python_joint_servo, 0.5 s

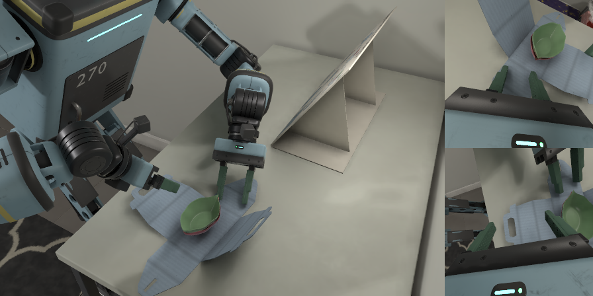R joints 74 67 -57 136 -91 60 -27, 366 -162 890, 6 62 -78, 100 -7 3, 104. L joints 74 17 -59 97 -123 58 -12, 514 -83 837, 22 -72 -66, -96 -29 0, 45. Torso joints 393. Base. Camera 783 -577 1443, -39 66 -64, 86 51 0
right.servo_j([1.298, 1.177, -0.994, 2.366, -1.591, 1.044, -0.477])
right.gripper.move(0.104)
left.servo_j([1.283, 0.292, -1.035, 1.700, -2.141, 1.012, -0.205])
left.gripper.move(0.045)
torso.move(0.393)
base.move(0.000, 0.000, 0.000)

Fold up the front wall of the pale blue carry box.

right.servo_j([1.165, 1.230, -1.054, 2.382, -1.835, 0.797, -0.528])
right.gripper.move(0.110)
left.servo_j([1.282, 0.289, -1.044, 1.686, -2.147, 1.017, -0.208])
